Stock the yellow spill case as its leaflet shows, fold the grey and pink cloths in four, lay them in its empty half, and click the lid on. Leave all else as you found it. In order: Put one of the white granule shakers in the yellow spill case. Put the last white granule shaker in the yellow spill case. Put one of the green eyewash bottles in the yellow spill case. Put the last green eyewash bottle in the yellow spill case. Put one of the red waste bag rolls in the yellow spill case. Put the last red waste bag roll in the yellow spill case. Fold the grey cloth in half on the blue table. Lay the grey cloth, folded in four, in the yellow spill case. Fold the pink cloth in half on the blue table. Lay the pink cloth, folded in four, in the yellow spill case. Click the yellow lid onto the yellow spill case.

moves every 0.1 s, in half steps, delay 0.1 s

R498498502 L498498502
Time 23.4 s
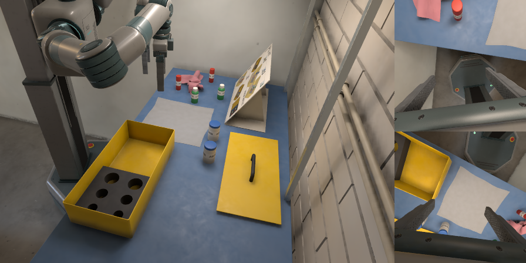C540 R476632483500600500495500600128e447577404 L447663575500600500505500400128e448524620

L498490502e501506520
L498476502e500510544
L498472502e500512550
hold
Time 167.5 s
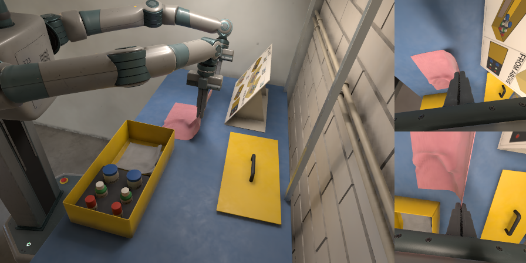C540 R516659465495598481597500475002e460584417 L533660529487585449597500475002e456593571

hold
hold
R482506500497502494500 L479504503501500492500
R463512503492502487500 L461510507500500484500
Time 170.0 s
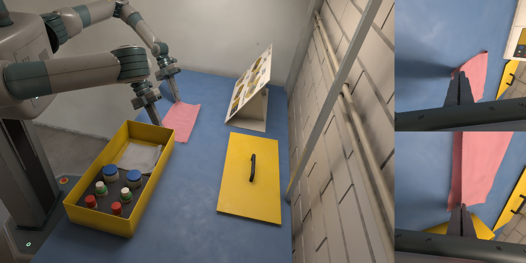C540 R476687473545579458580444479002e459589429 L491687536538574445580444480002e405600620

hold
hold
L496496498
R491486505501500504500 L491486507503500506500
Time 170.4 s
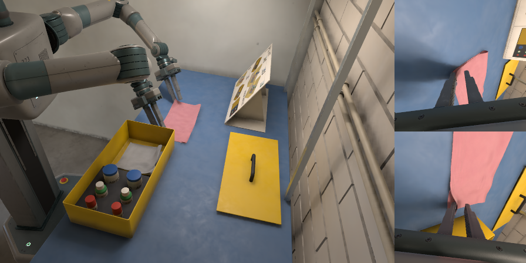C540 R476687473545579458580444479022e459589429 L491687536539574445580443480022e404600620

R482470514504500513500 L484468518504500515500
R477452519507500523500 L481452524507500525500
R478444517508500531500 L481442524508500531500
R484440512510500535500 L486440514509502537500
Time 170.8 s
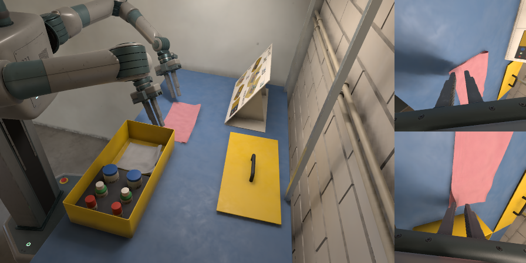C540 R473680476535585461586454478022e459586426 L488681540529580448586454478022e403597621

R491440505511500540500 L491438507511502540500
R498442500511502540500 L494440497513502540500
R504446499511504538540 L497442496514504536540
R514454498512510530540 L493454491513512524540
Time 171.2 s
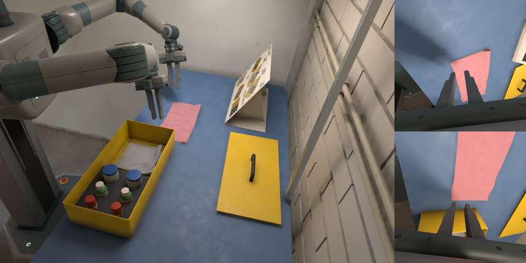C540 R473670476514593466594477475023e460583418 L487671540509588453594477475022e411590616

R528466500512518520540 L491466489513520512540
R544478502511528507512 L490480485514528498540
R554488503510536499500 L488488480513532490540
R562494502511540495500 L487494478514536484521
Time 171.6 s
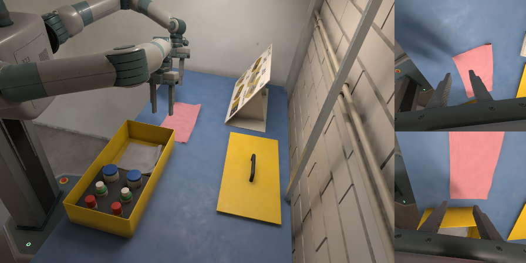C540 R480666477501596472591487460066e460584415 L486666538500592460590482460062e417587612

R564496500509542493500 L487494478512538481500e516484486
R566496500509542491500 L489494478512540481500
R566496502509542491500 L489494478512540481500
R566496502509542493500 L489496478512540481500
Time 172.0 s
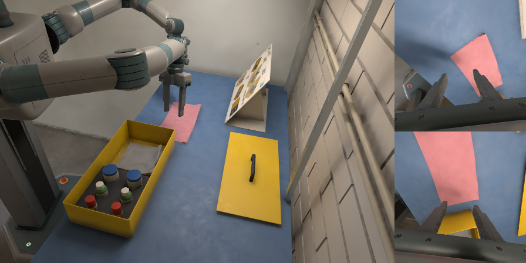C540 R492666478498597477577487437066e461586415 L484666535502594467575477438066e419584611

R566496502509542493500 L489496476514540484500
R564496504509542493500 L489494476514540484500
R562496504509542495500 L489494476514538486500
R555496509509544495500 L489494474514538488500
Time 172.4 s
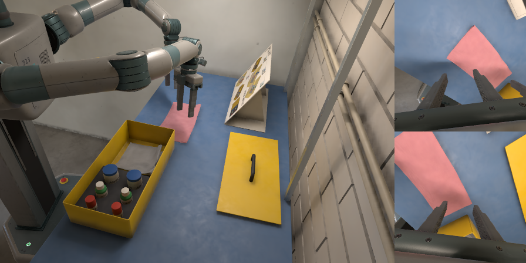C540 R503665479496598483558489419066e461589418 L483665531504596474556476420066e422582608

R549494514508546497500 L491494473514538488500e527484475
R536494521508544497500 L494494465514540488500e534480468
R523496523506542497500 L497494459514542488500e539476461
R511496528506542499500 L500496454515542490500e546478453
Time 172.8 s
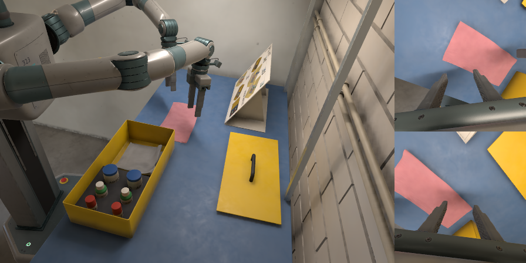C540 R511665482493599489534492406066e460591424 L482665526506598481533480408066e427579603

R502496531506542499500 L503496448515542492500
R496494536506542499500 L505494444515542492500
R489494541506542501500 L507494440515542492500
R485494542506542501500 L507494440515542492500
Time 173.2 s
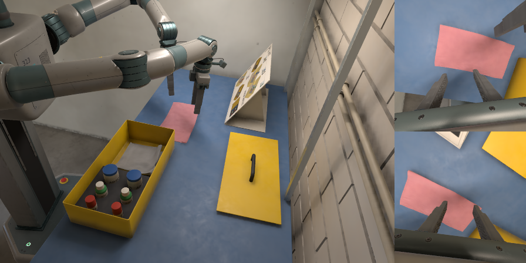C540 R511664488491599495509496400066e459592429 L483664516507599489507488401066e436575594

R482494544506542501500 L510494439515540492500
R482494544506540501500 L509494443515538492500
R483494542506538501500 L507494446515536492500
R488496531504528500500 L505496460511528493500
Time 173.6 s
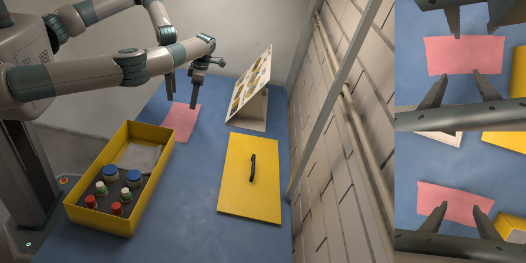C540 R509664496489599501484499401066e458593433 L485664507510599496483498401066e444572583

R492498515502516500500
R496498503502506500500
hold
hold
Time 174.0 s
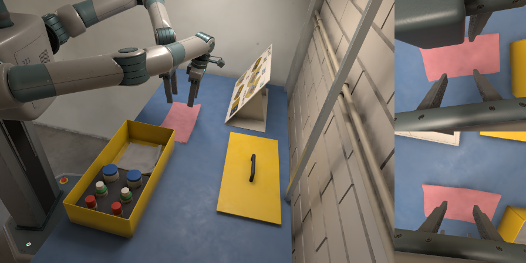C540 R508663499489599503477500403066e458593433 L486664504511599498477500403066e446571580

hold
hold
hold
R495498495
hold
